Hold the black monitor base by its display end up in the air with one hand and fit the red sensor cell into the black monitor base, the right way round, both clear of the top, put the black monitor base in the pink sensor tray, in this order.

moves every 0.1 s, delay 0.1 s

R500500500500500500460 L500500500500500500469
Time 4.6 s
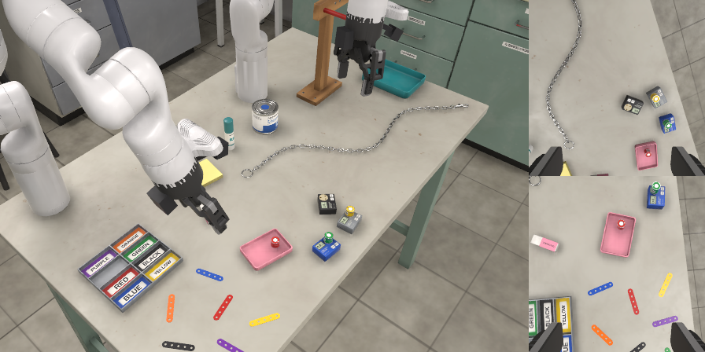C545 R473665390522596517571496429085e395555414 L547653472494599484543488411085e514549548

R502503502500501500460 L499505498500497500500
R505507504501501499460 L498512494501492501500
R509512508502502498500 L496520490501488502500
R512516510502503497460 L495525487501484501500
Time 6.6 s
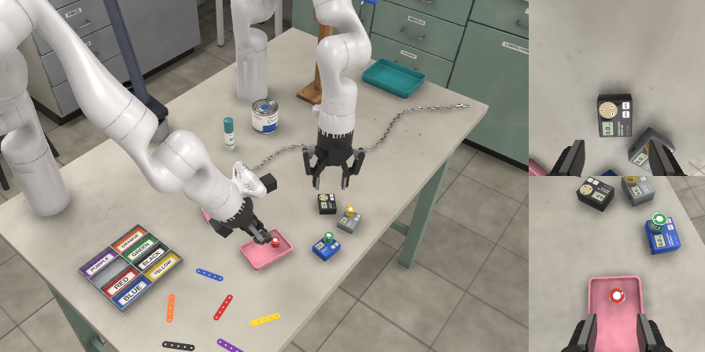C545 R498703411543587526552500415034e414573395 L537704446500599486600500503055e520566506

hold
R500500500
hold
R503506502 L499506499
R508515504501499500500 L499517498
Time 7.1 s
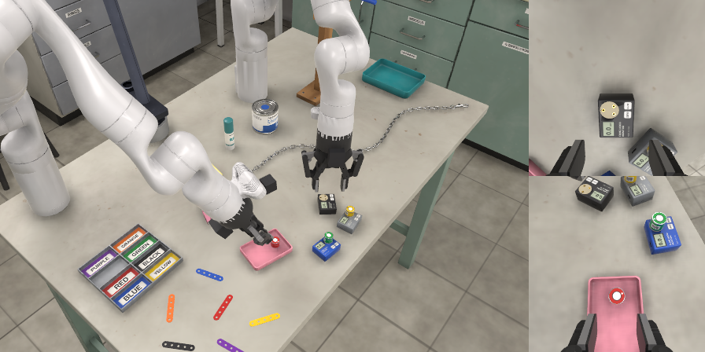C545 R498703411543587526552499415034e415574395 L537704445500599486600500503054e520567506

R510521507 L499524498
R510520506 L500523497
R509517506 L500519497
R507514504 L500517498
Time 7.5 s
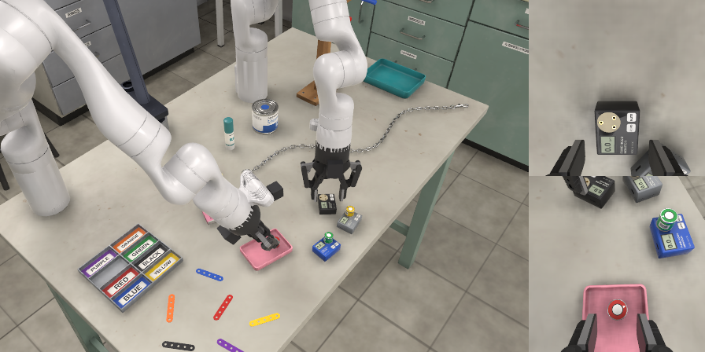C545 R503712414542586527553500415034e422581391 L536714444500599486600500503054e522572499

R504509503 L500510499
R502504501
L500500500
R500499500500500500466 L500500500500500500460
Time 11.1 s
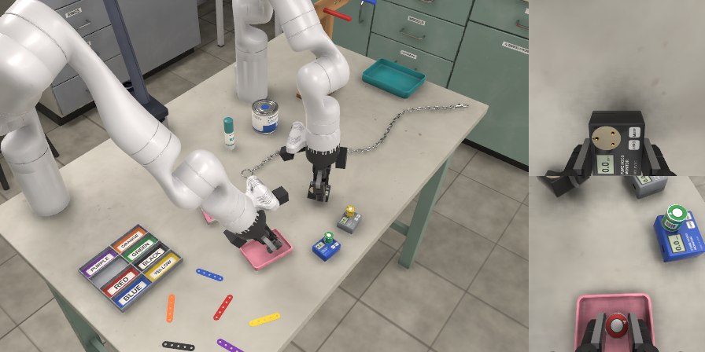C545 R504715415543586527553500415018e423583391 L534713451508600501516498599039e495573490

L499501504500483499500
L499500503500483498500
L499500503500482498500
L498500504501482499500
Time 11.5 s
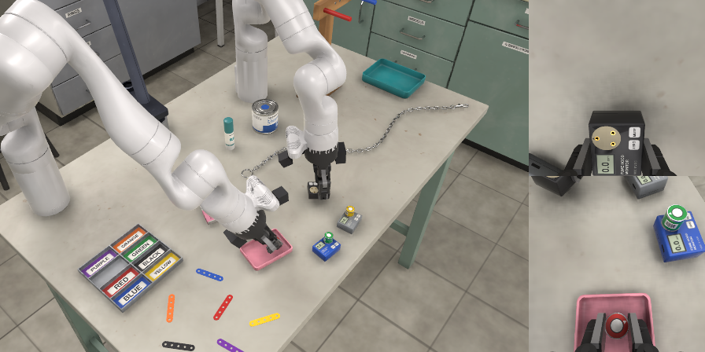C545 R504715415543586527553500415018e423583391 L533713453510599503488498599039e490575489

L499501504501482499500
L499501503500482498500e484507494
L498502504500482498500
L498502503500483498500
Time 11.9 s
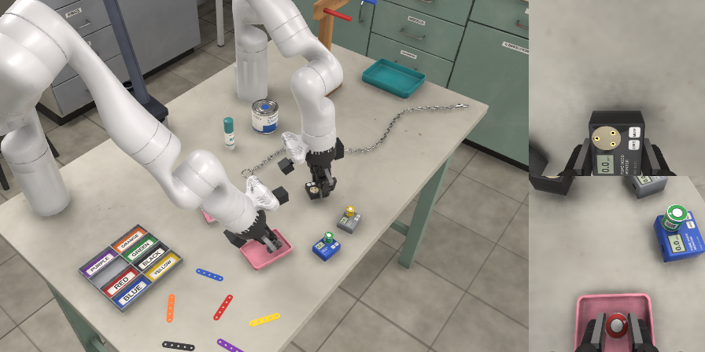C545 R504715415543586527553500415018e423583391 L533714455511599506458499591039e483578486

L499503502500485498500
L499505502500488498500
L500509502500494499500
L500510501500498500510
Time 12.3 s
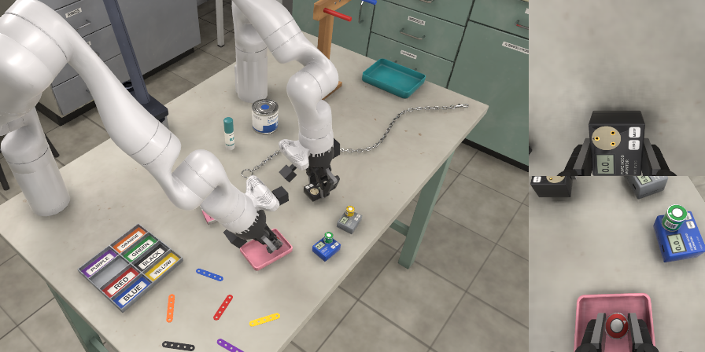C545 R504715415542586527553500415018e423583391 L532716455512599508445500584039e480581484

L500507501500499500508
hold
hold
L500500500500500501500
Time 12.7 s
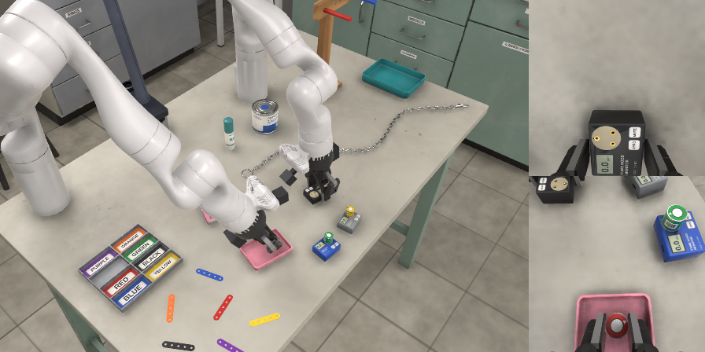C545 R504715415543586527553500415018e423583391 L532718456512599508444500583047e480582483

L500500500498500504500
L501499500495500507500
L501499501492500511500
L501500501491500513500
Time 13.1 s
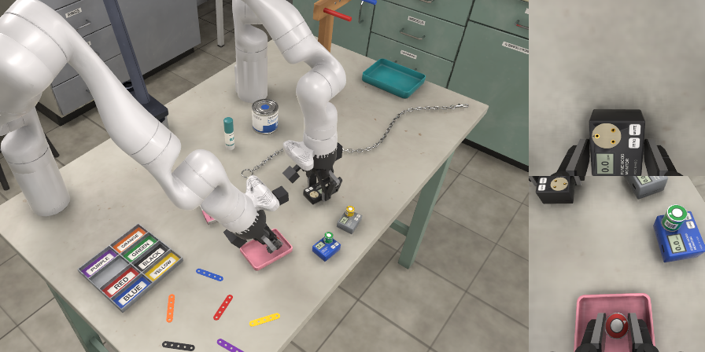C545 R504715415543586527553500415018e423583391 L533718456499600500444500583047e491578486

L502499501490500514500
L501498501490500515500
L502498501490500515500
L501499501490500515500
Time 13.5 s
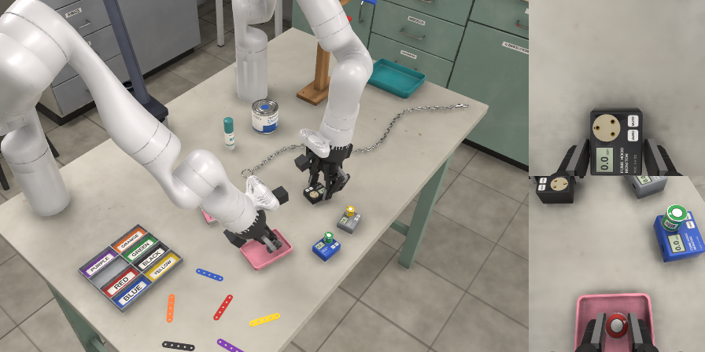C545 R504715415543586527553500415018e423583391 L533718456478596486445499583047e514575493

L502499501490500515500
L502499501490500514500
L501499501492500511500
L500499500494500508500
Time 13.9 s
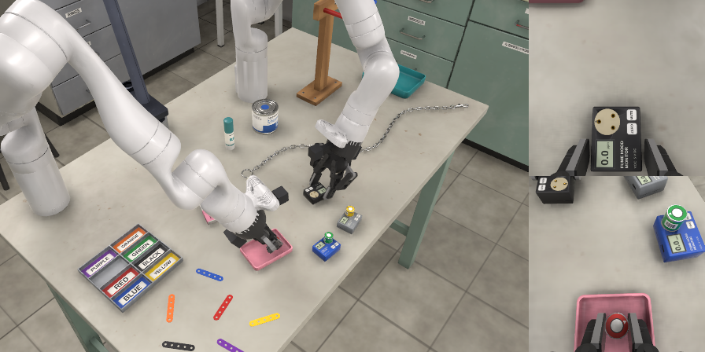C545 R504715415543586527553500415018e423583391 L534717457462589475445500583047e532578499

L500499500497499505500
L501500500499499502500
L500500500
L500501500500500500460
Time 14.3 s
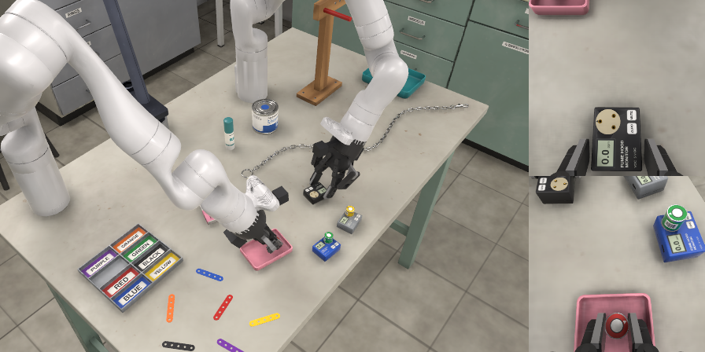C545 R504715415543586527553500415018e423583391 L534717457459587472444500583047e536579500

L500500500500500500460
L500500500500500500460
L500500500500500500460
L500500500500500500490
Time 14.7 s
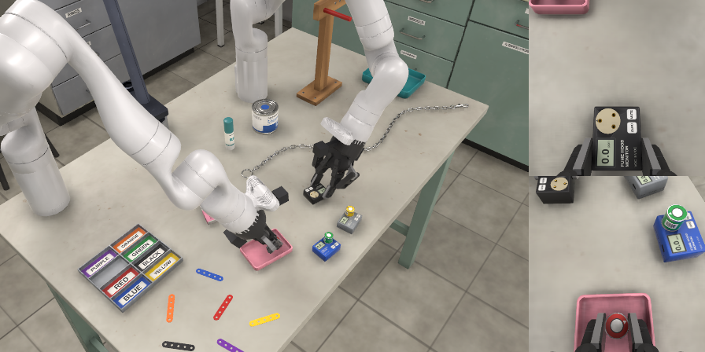C545 R504715415543586527553500415018e423583391 L534717457459587472444500583039e536579500

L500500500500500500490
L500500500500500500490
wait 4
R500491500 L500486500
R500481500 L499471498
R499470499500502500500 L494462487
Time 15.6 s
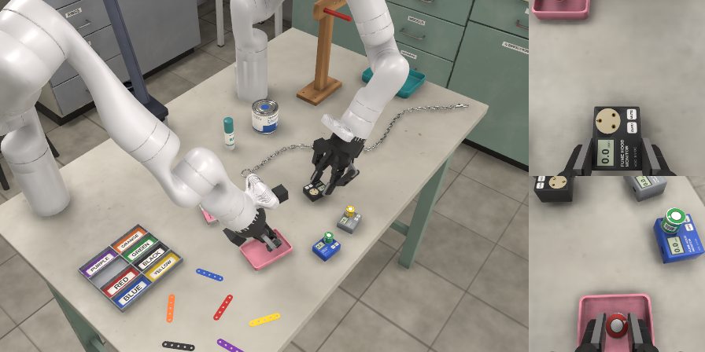C545 R504709415543586527552500415018e422580393 L534709456459587472444500583040e533575503

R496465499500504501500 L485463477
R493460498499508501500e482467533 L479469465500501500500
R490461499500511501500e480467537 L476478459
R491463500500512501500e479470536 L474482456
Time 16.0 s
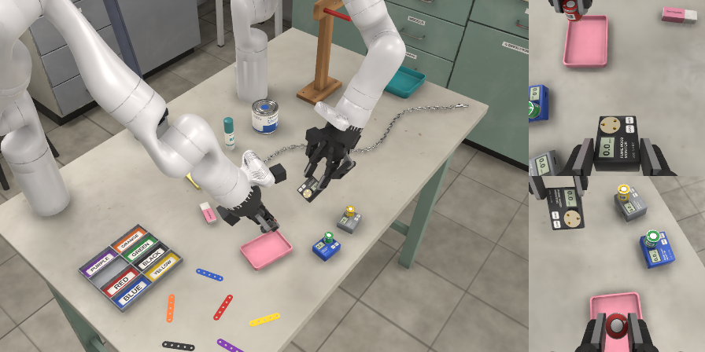C545 R501694414545587521542500409018e413566406 L525698442459587473445500583039e521570502

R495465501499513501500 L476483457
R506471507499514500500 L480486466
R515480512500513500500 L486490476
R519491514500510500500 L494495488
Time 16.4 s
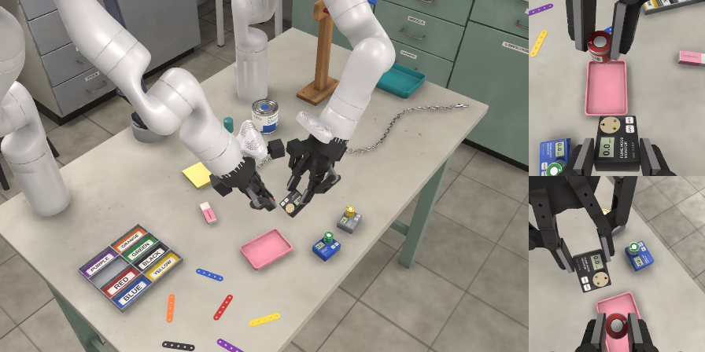C545 R503682417548587512523501403018e409558421 L517691427459587473445500583039e514571498

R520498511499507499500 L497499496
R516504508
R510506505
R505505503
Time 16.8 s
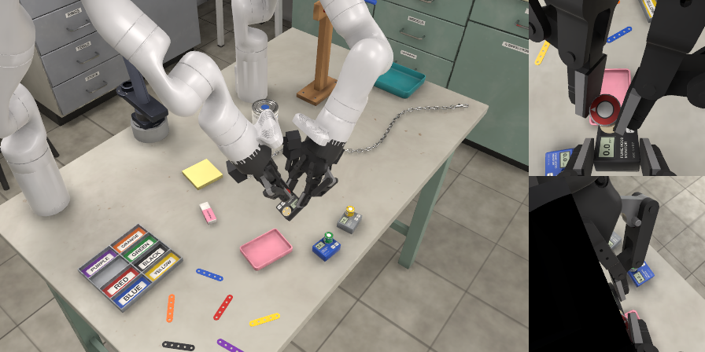C545 R510683421549587509517500402018e415559426 L516691426459587472445500583039e514571497

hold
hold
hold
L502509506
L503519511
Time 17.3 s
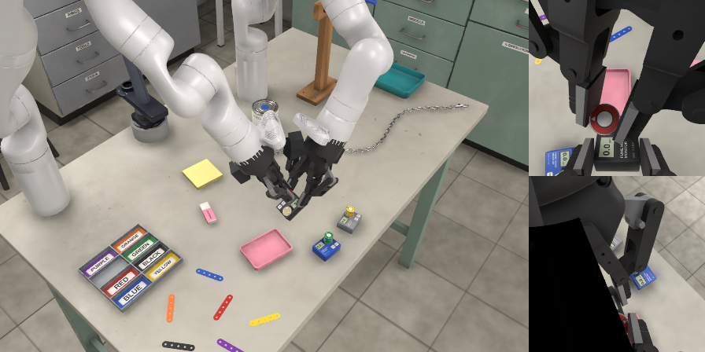C545 R510683421549587508517500402018e415559426 L516692427459587472445500583039e514571497

L504526515
L503525515
L504524514
L503523511
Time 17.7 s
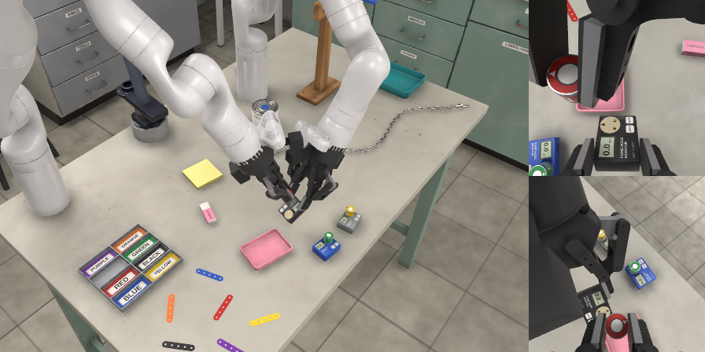C545 R510683421549587508517500401018e415559426 L517702433458587472445500583039e520574496

L503518507
L501513503
L503510502
L505509503e503506495
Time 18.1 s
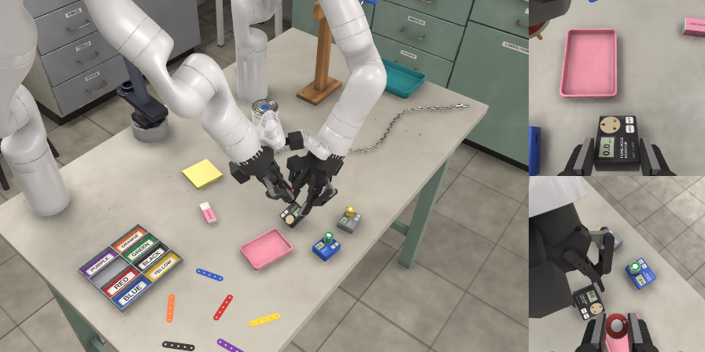C545 R510683421549587508517500402018e415559426 L518709435458587472445500583039e523577494

L506511505
L505512504
L504512504
L503512503501500500511
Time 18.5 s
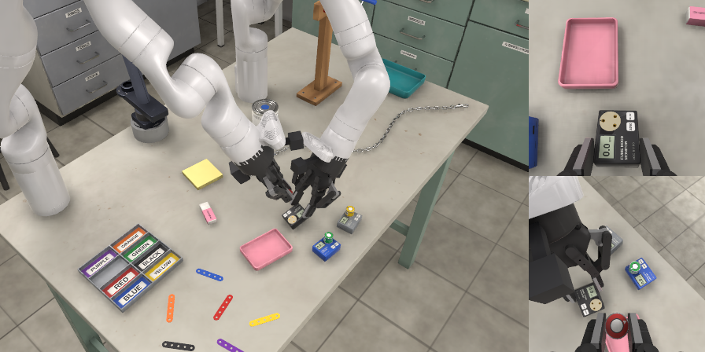C545 R510683421549587508517500402018e415559426 L521713437458586472445501583039e525579493

hold
hold
L499502500
hold
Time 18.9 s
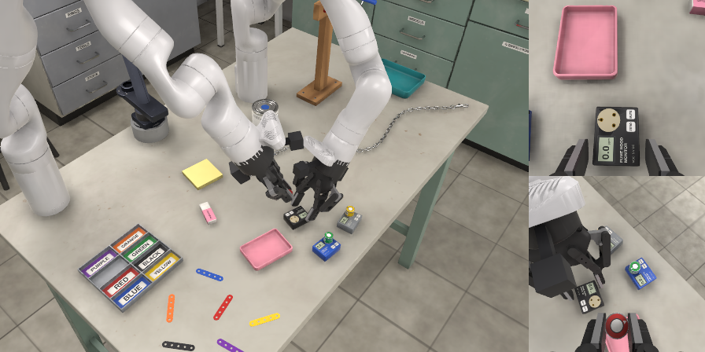C545 R510683421549587508517500402018e415559426 L521715437458586472445500583051e526581492

hold
hold
L499504499500501500500
L498508498500502500460
L498507499500501500460
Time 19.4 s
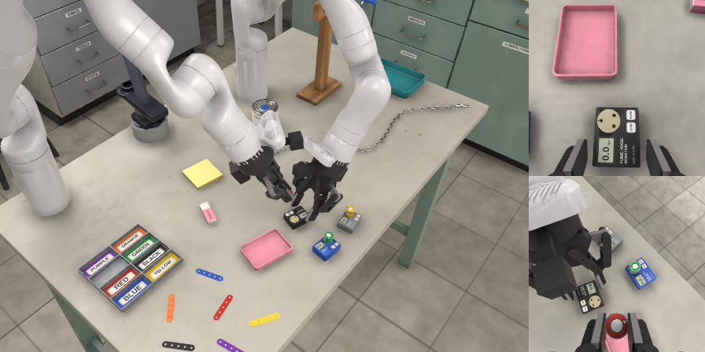C545 R510683421549587508517500401018e415559426 L521716437458587473446500584051e526582491

L500501499500500499460
L501500500500500500490
L500500500500500500490
L501500500500500500490
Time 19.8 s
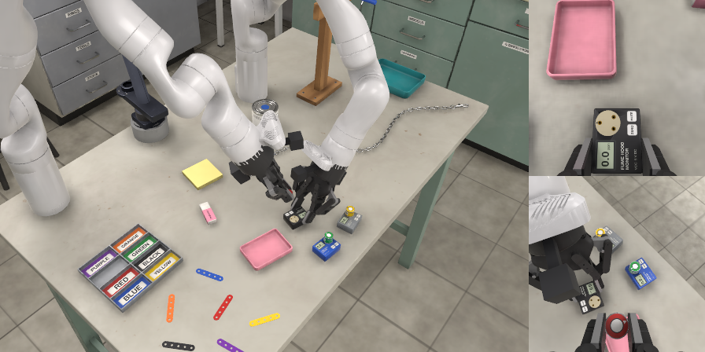C545 R510683421549587508517500402018e415559426 L521718437458587473446500584039e526582491

hold
hold
hold
hold
L500488500
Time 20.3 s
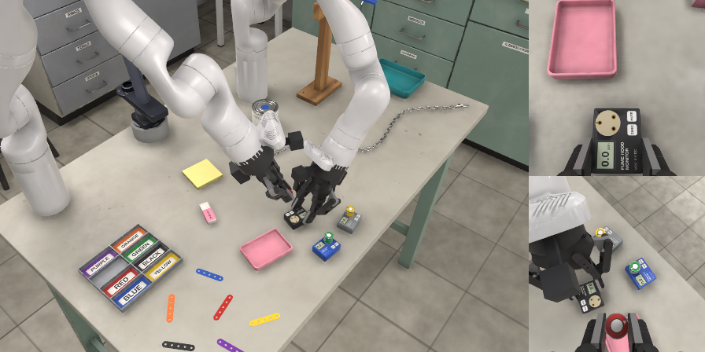C545 R510683421549587508517500402018e415559426 L521717437458587473446500584039e526582491

L499474499
L498462492
L495460487501499500500
L492461480
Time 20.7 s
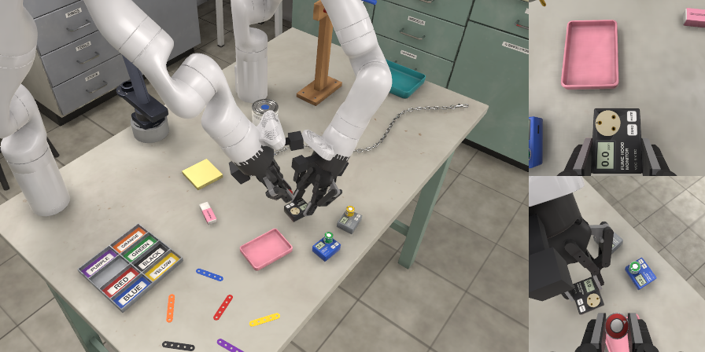C545 R510683421549587508517500402018e415559426 L520703434458587472445500584039e520574496

L491468477500499500500
L490477482
L492484490
L496492496
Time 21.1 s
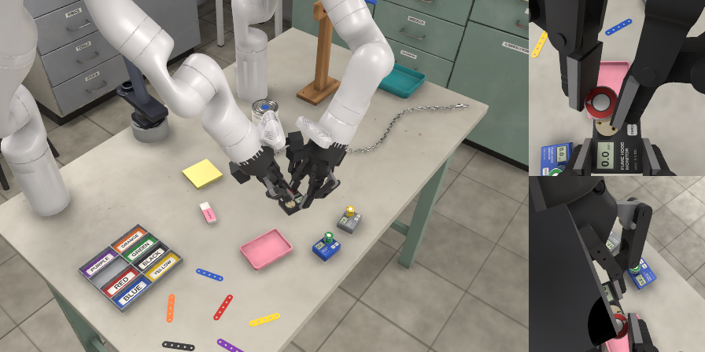C545 R510683421549587508517500402018e415559426 L516692426459587472444500583039e514571497

hold
hold
hold
R500501500
R500503499
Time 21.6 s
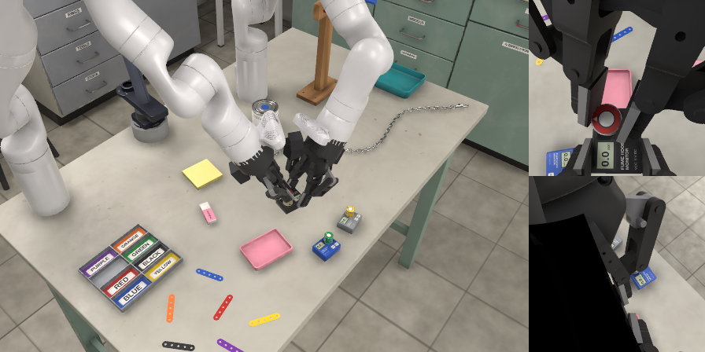C545 R510683421549587508517500401018e415559426 L516691426459587472445500583039e514571497

R500505499
R500504500
R500503501
R499503500
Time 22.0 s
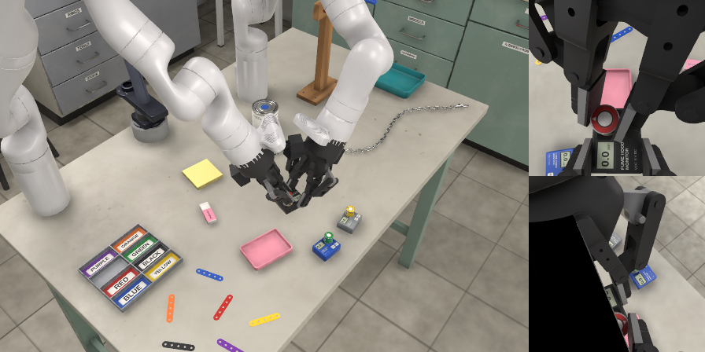C545 R511684421549587508517500402018e416560425 L516691426459587472444500583039e514571497

hold
hold
L500499500
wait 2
R500503500
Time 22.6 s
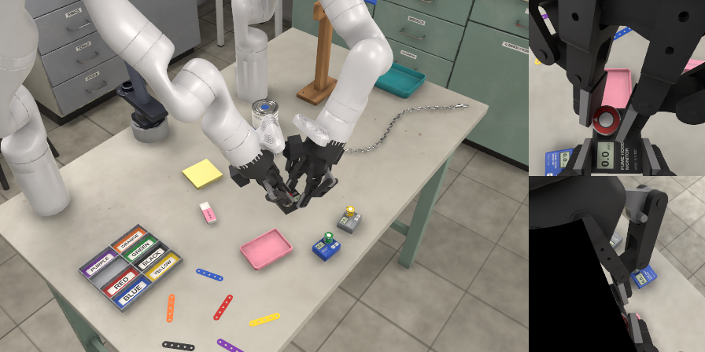C545 R510685421549587509517500402018e416560425 L516691426459587472444500583039e514571497

R500505500
R500507500
R500508499
R499509499
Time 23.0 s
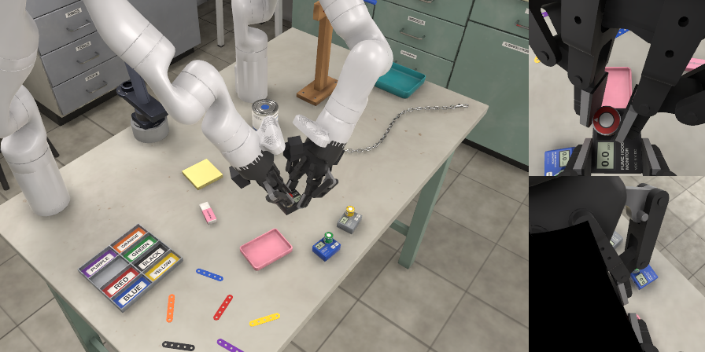C545 R511686421550586509517500402018e416561424 L516692426459587473444500583039e514571497

R499510499
R499511499
R499512499
R499511499500500501500
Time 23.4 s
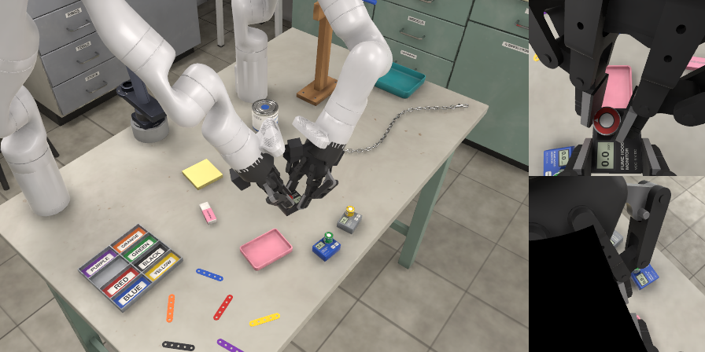C545 R511688421550586509518500402018e417561423 L516693426460587473444500583039e514572496

R499508499
R499502499
R499498499
R500495499
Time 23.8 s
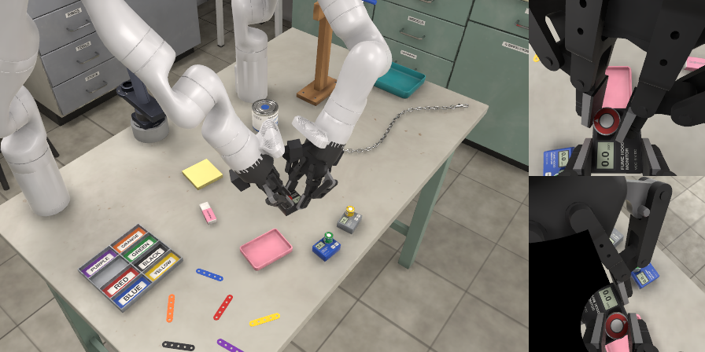C545 R510687421550586509517500402018e417561423 L516692426459587472444500583039e513571497

R500494500
R501495500 L501499501500500501500
R501497501 L501501501
hold
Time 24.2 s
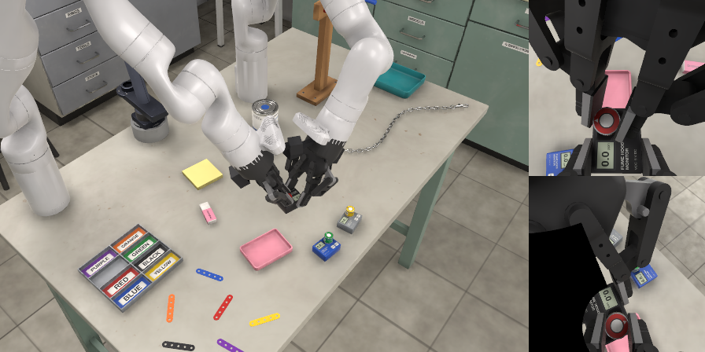C545 R510685421549587509517500402018e416560424 L516690426458586472444500583039e514571498

hold
R500498500500500499510
R500498500500500500508
hold
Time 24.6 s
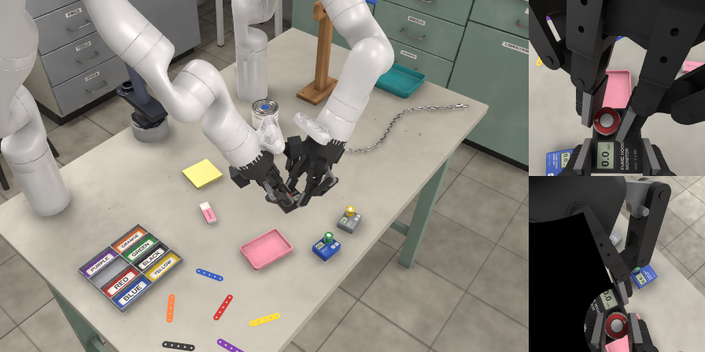C545 R510685421549587508517500401027e416560425 L516691426458587472444500583039e514571497

hold
R497496500
R492487499
R485478495
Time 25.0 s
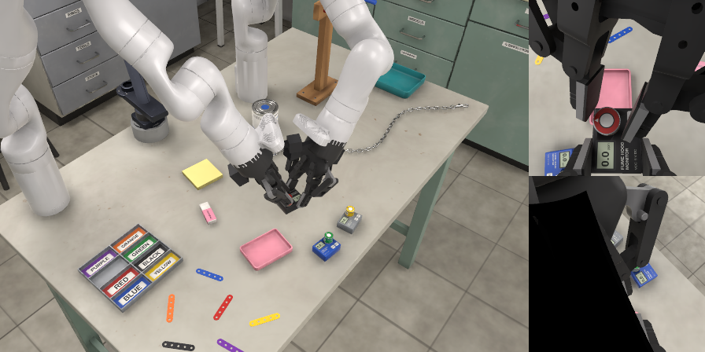C545 R509682420549587508517500402027e413559426 L516691426458587472444500583039e514571497

R475475493
R468477490 L497502497
R465482489501499500500 L491507492
R467489489 L484514486
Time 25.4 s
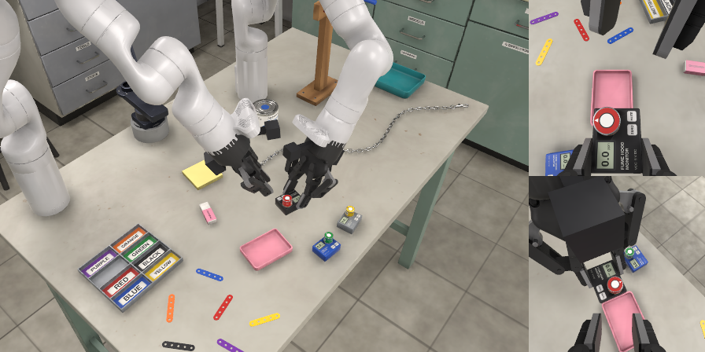C545 R495672416549587509518500402027e398552428 L514692424458587472444500583039e514572496

R476492492 L479519482
R486496496 L479523481
R494499498 L481527484
R499500500500500500500 L487526488499500501500
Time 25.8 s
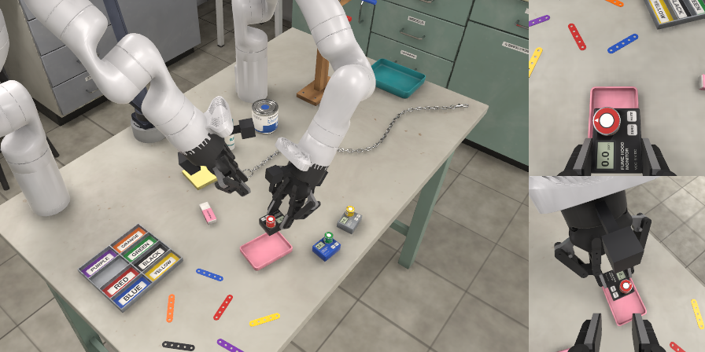C545 R488670414549586509518500402027e392550429 L504704416458587473445499583039e511579488

L492520492
R500500500 L496511495
L499504499
L500501500
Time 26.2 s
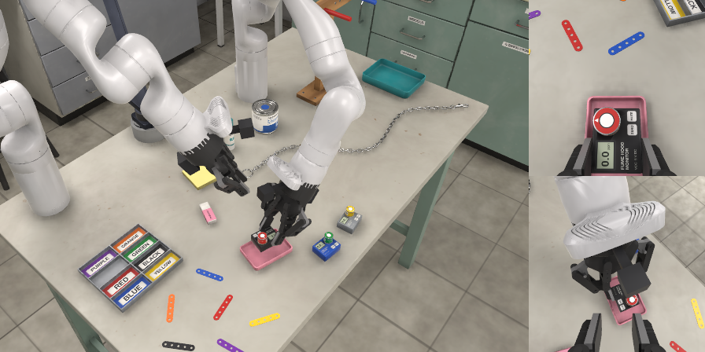C545 R488670414550586509518500402027e392550429 L503709414457586472445500583039e512582485

hold
hold
L501507501
L501514501500499500500
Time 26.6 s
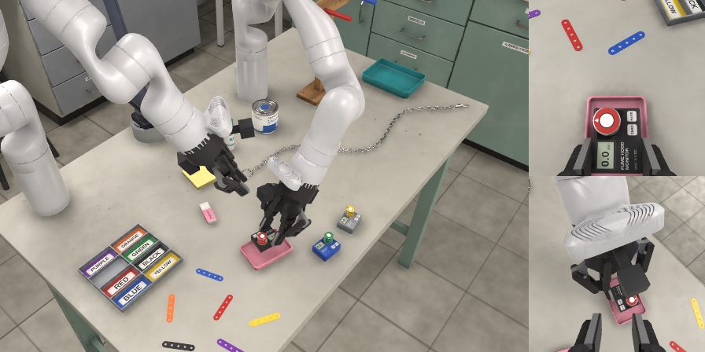C545 R488670414550586509518500402027e392550429 L503711415458586472445500583039e512583484

L501515501
L500510500
L500509500500500499500
L499509500
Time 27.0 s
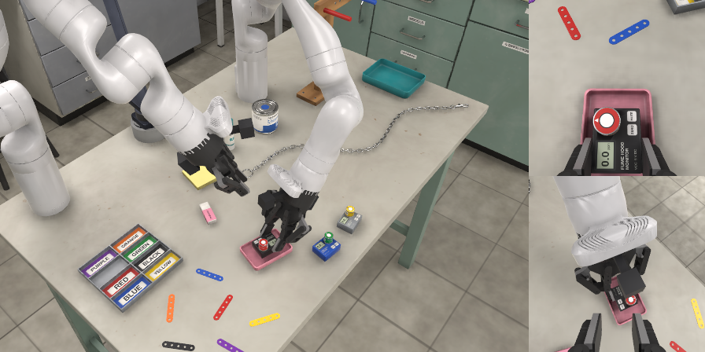C545 R488670414550586509518500402027e392550429 L503716415458586472444500583039e513586482

L500504500
hold
hold
hold
L500500500500500500510
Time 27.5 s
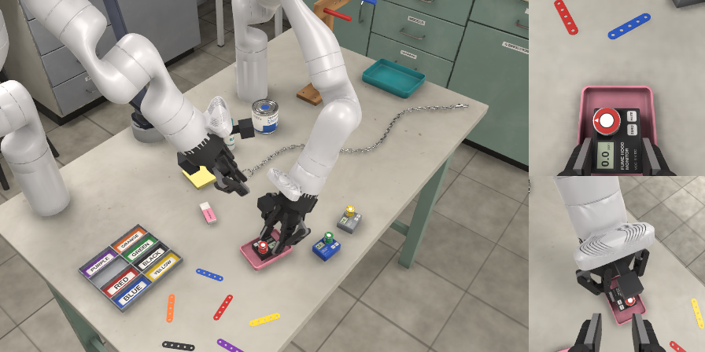C545 R488670414550586509518500402027e392550429 L503717415458586472444500583039e514587482

L500500500500500500507
hold
hold
hold
hold
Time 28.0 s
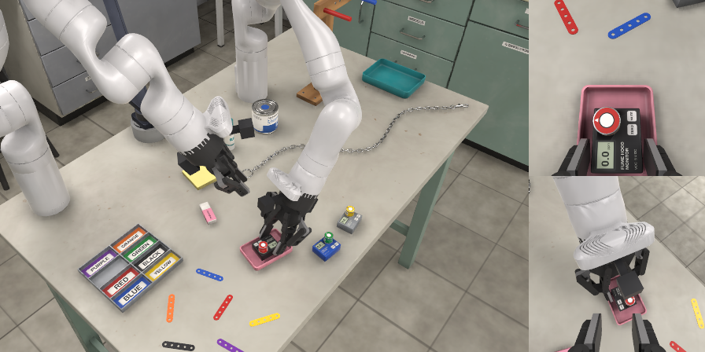C545 R488670414550586509518500402027e392550429 L503717415458586472444500583046e514587482

L500496500
L500487500
L502477501
L506471504
L511468507
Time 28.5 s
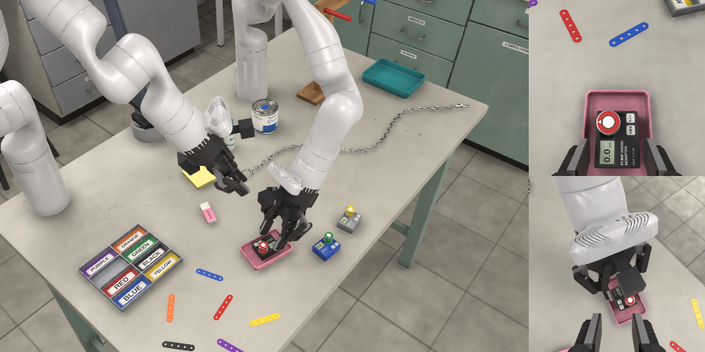C545 R488670414550586509518500402027e392550429 L504708416458586472444500583046e512581486

L514467509e496483516
L513472509
L509479507
L506488504
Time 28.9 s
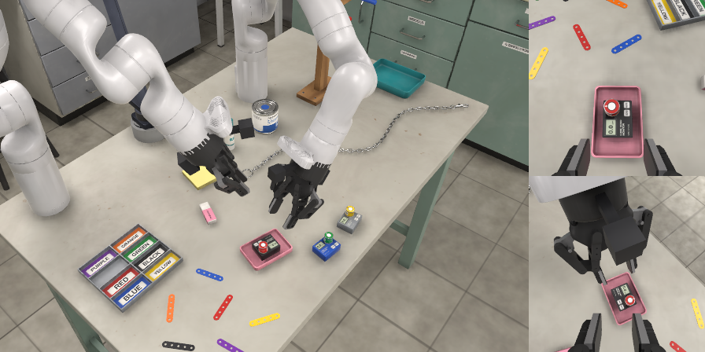C545 R488670414550586509518500402027e392550429 L509695419458586471444500583046e511575492

hold
hold
hold
L500500500
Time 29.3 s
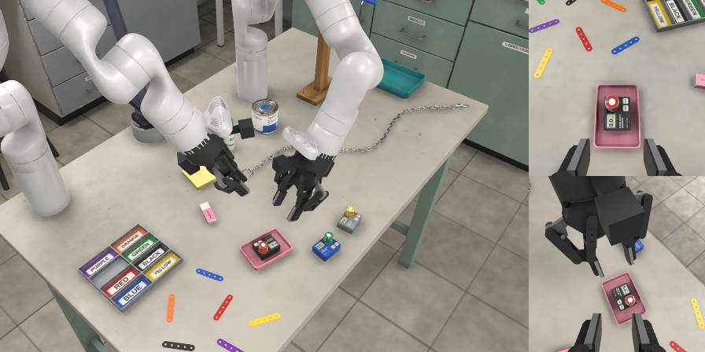C545 R488670414550586509518500402027e392550429 L510694419458586472444500583046e512574493

hold
hold
hold
hold
